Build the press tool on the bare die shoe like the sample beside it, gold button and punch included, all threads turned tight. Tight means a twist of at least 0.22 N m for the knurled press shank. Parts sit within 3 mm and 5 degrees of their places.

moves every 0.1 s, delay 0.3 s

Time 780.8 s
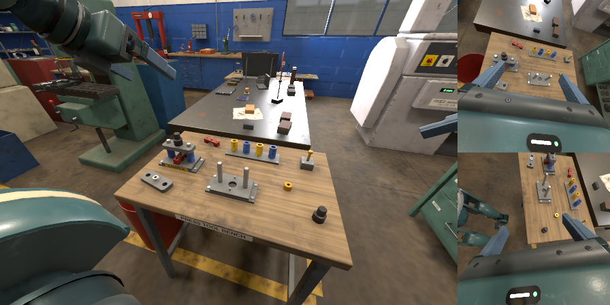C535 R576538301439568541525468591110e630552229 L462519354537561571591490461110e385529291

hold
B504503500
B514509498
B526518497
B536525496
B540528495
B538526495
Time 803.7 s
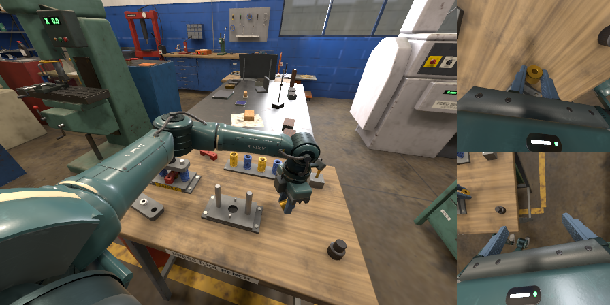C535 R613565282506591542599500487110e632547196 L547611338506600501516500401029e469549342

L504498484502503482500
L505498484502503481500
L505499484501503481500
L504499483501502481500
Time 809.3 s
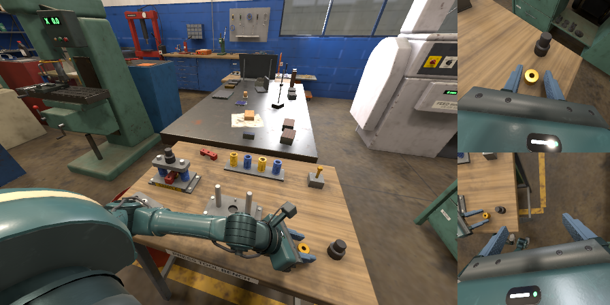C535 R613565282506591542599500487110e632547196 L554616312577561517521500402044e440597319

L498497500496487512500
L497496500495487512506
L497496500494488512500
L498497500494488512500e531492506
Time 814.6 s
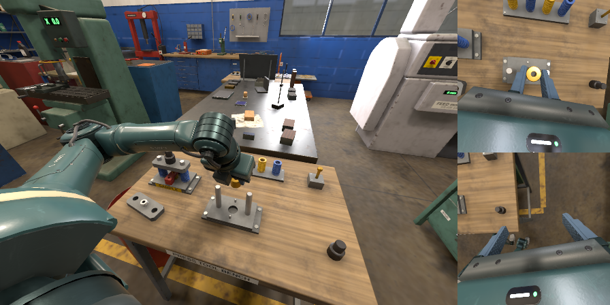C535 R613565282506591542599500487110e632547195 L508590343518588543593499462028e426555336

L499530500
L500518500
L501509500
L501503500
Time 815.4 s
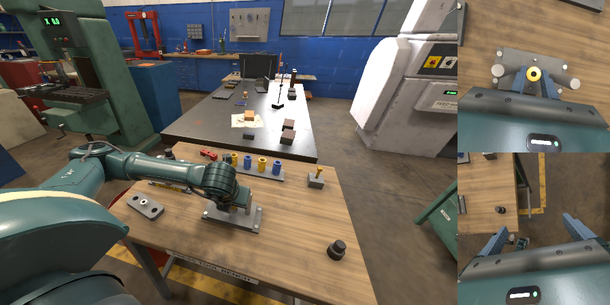C535 R613565282506591542599500487110e632547195 L507610344514588545596500471028e425563334

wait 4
L500500500
L500502500
L500504500
L501505500
L501505500
L500505500
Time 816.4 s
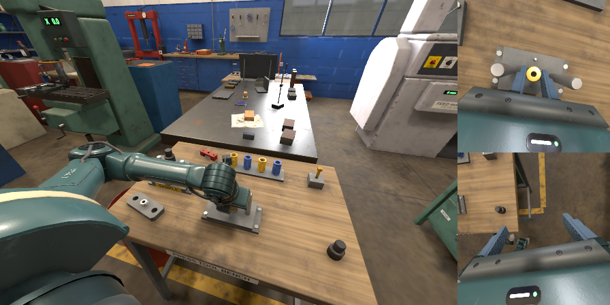C535 R613565282506591542599500487110e632547195 L507612344514588545596500471028e425564333

L499505499
L500504500
L500504500
L500505500
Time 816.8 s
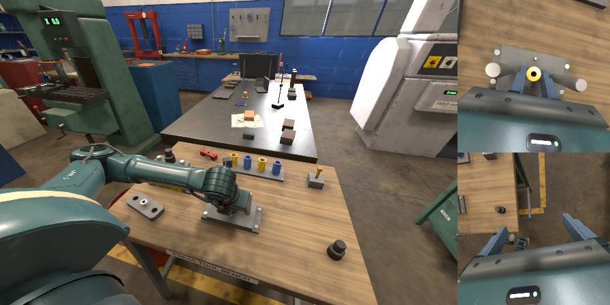C535 R613565282506591542599500487110e632547195 L507614344514588545596500471028e425565333

L500505500
hold
hold
L500500500500500500500
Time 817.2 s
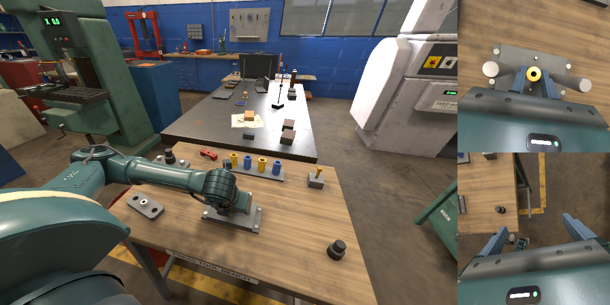C535 R613565282506591542599500487110e632547195 L507615344514588545596500471028e425565333

hold
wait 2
L500500500500500500510
L500500500500500500509
hold
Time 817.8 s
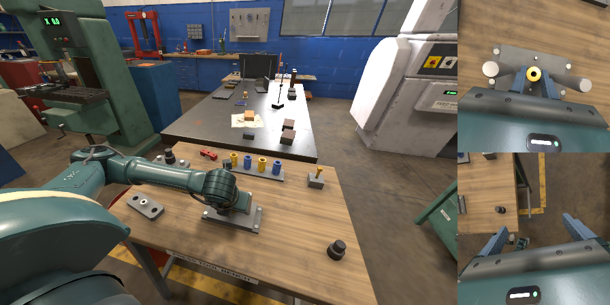C535 R613565282506591542599500487110e632547195 L507615344514588546596500471028e425565333

hold
L500499500
L500496500
L500493501499500500500
L500492503
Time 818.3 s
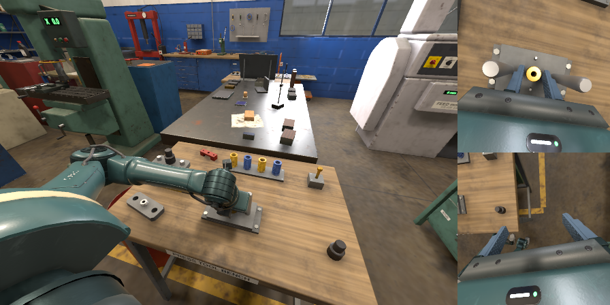C535 R613565282506591542599500487110e632547195 L507615344514588546596500471037e425565333

L501493504
L501496502
hold
hold
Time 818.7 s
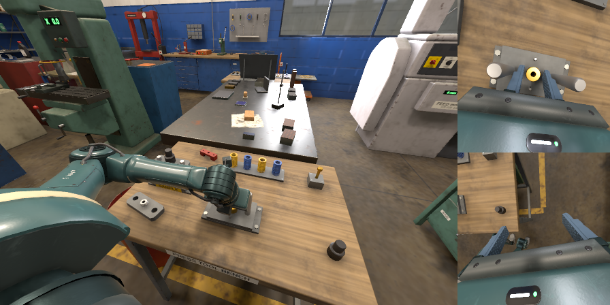C535 R613565282506591542599500487110e632547195 L507612344514588545596499471037e425564333

L500500500500499500475
hold
hold
hold
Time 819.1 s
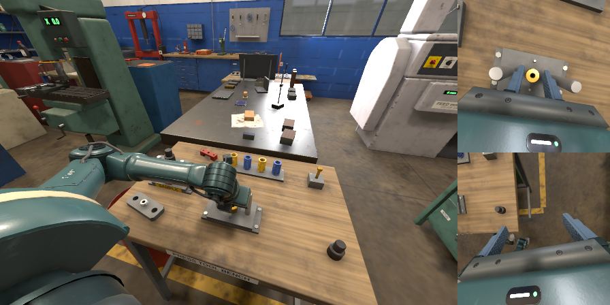C535 R613565282506591542599500487110e632547195 L507611345514588545596499471034e425564334

hold
hold
hold
hold
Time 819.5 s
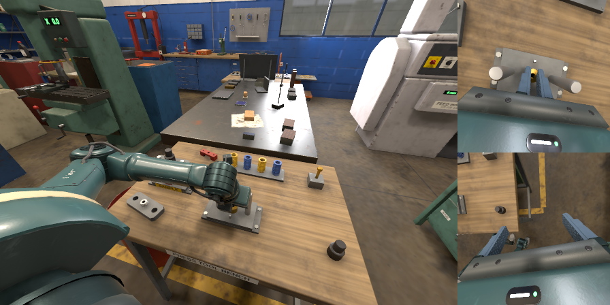C535 R613565282506591542599500487110e632547195 L507611345514588545596499472012e426564334

L500501500
L500502500
L500504500
L500506500500501500500
L500508500
L499510500
L499511499500500501500
L499512499
L499513499
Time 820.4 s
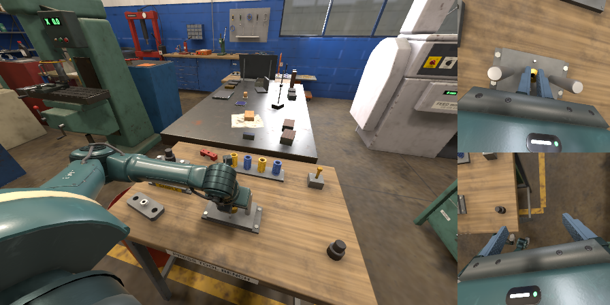C535 R613565282506590542599500487110e632547196 L507612345515588546596499471013e425565333

L499514500
L499515500
L499517500
L499519500
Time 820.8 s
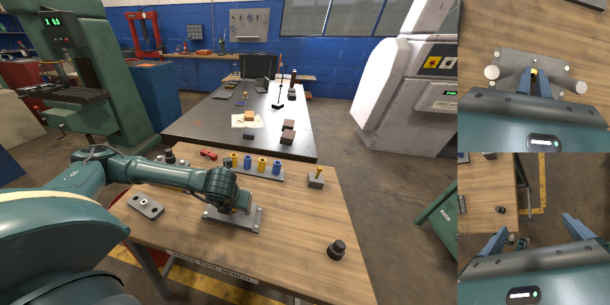C535 R613565282506590542599500487110e632547196 L507614345515587547596500471013e425566334

L499521500
L499522500
L500502501498500501500
hold
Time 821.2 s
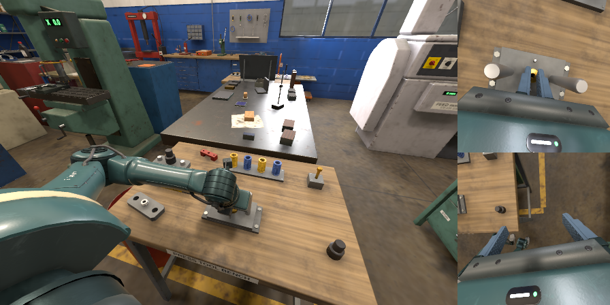C535 R613565282506590542599500487110e633547196 L507614346515586548596500471013e426566334

hold
L499502500
hold
hold
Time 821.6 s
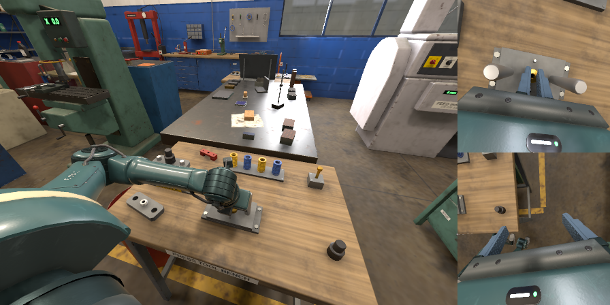C536 R613565282506591542599500487110e632547195 L507613345514587547596500471013e426566333

L498496500498500501500
L498490501
L497482508500497500500
L495478517500494500500
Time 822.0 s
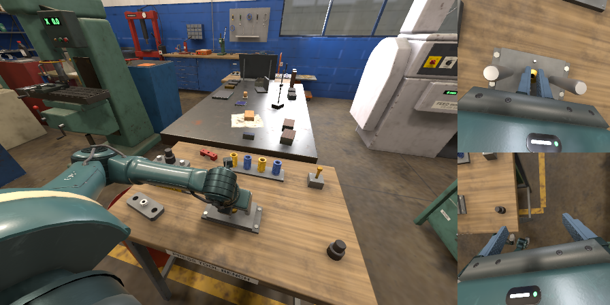C535 R613565282506591542599500487110e632547195 L507613345514587547596500471012e426566333

L492481527500489500500
L490486534500484500535
L489491537500481500500
L488494538500481500500
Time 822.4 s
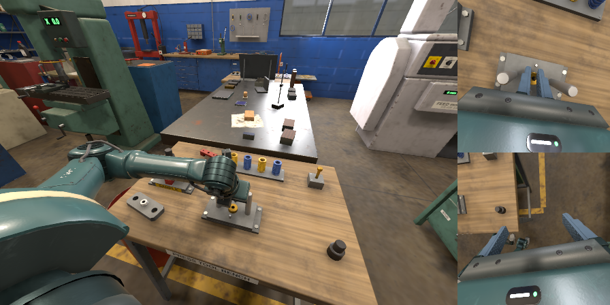C535 R613565282506591542599500487110e632547195 L506607348512588546597500475012e425563334

L488497538500481501500
L488498538500481501500
L488499539500482500500
L488499539500482500500
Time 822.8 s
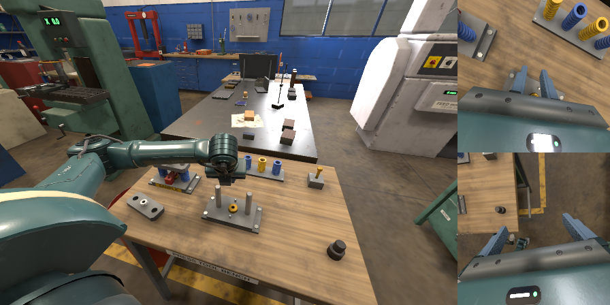C535 R613565282506591542599500487110e632547195 L501603363500588547600500499031e426561335

L488500538500481500500
L489501538500481500500e515496506
L488502538500482500500
L488503538501482500500
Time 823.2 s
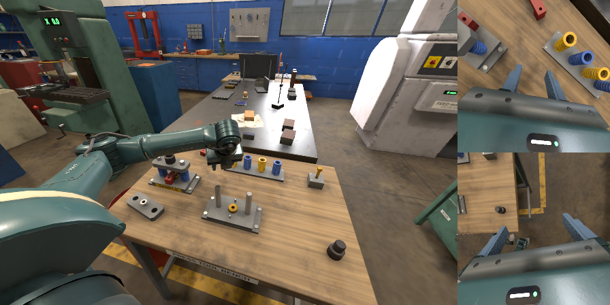C535 R613565282506591542599500487110e632547195 L495602381485589544596501530047e432561337

L488504538501481500500
L488504538500481500500
L488506538500482500500
L487508538501482500500
